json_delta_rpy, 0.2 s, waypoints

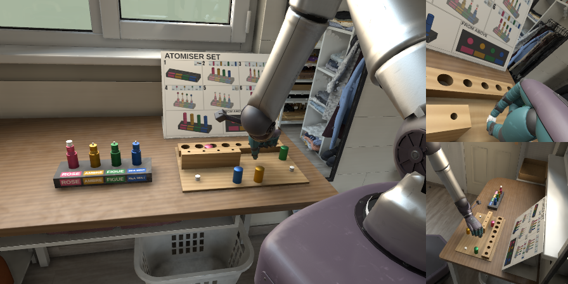R 553 -166 45, 16 -16 -97, 61 -76 23, 0, tips 15 35 124, 16 57 126, 7 44 65, -10 41 58, -21 40 53. Camera -31 339 479, 76 -45 -47, -48 -87 7

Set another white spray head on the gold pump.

{"arm": {"position": {"x": -0.3, "y": -3.9, "z": 2.9}, "rotation": {"roll": -9.8, "pitch": 4.2, "yaw": 13.7}, "thumb": {"thumb_x": 0.9, "thumb_y": 8.8, "thumb_z": -2.8}, "index": {"index_x": 1.6, "index_y": -7.6, "index_z": -3.1}, "middle": {"middle_x": 0.0, "middle_y": 1.0, "middle_z": -2.0}, "ring": {"ring_x": -1.0, "ring_y": 1.0, "ring_z": -1.0}, "little": {"little_x": 0.3, "little_y": 0.2, "little_z": -0.3}}}
